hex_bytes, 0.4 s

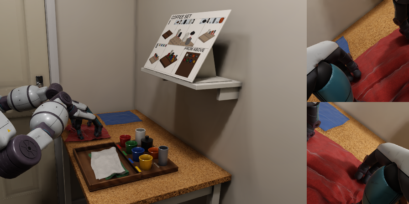R -330 545 1306, 11 99 6, 86 -12 50, 57, tips 21 19 153, 30 96 155, 6 96 154. L -411 544 1469, 12 99 7, -93 14 -34, 56, tips 21 -20 153, 30 -96 155, 6 -96 155. Base. Camera 570, 1 26 97, 100 -4 0

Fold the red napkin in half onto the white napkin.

7FB84C80C800800800A5380180C8028008008008008008008017AC810800800800867800800800800800800800800800800800800
